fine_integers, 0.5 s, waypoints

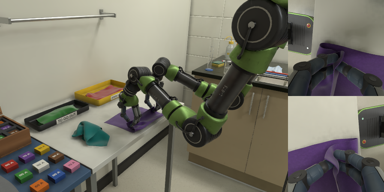R 567 -82 27, -16 0 -99, -98 9 16, 0, tips 0 -6 141, 12 4 143, -12 4 143. L 569 107 28, -16 0 -99, 98 8 -16, 0, tips 0 5 142, 12 -4 144, -12 -5 144. Base. Camera -14 890 549, 51 -77 -37, -83 -56 2
56667,-8161,2747,20333,-22304,-1652,0,0,-636,14086,1152,421,14297,-1152,437,14302,56860,10714,2760,-20490,-22182,1615,0,0,494,14188,1151,-447,14413,-1152,-471,14448,0,0,0

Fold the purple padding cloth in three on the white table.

57064,-8251,2384,20281,-22250,-1758,0,0,1282,12948,1152,-954,13560,-1151,-1098,13500,57210,10785,2435,-20428,-22121,1728,0,0,-1455,12988,1151,1158,13579,-1151,1142,13609,-3,5,4
